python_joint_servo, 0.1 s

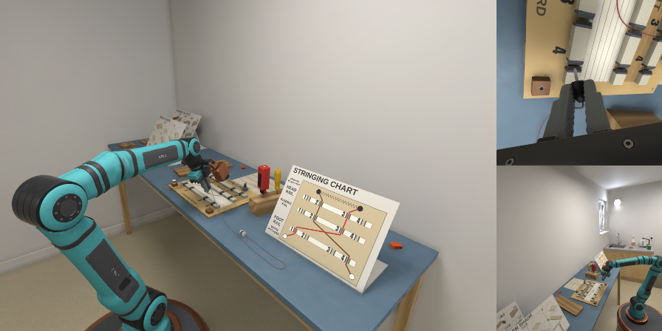R joints -12 -25 122 -12 65 95, 471 45 114, 36 -11 -93, 92 20 33, 13. Base. Camera -344 -758 662, 76 54 -36, 58 -81 2
arm.servo_j([-0.207, -0.442, 2.123, -0.202, 1.126, 1.650])
arm.gripper.move(0.013)
base.move(0.000, 0.000, 0.000)

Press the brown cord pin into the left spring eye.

arm.servo_j([-0.398, -0.349, 2.079, -0.420, 1.128, 1.813])
arm.gripper.move(0.000)
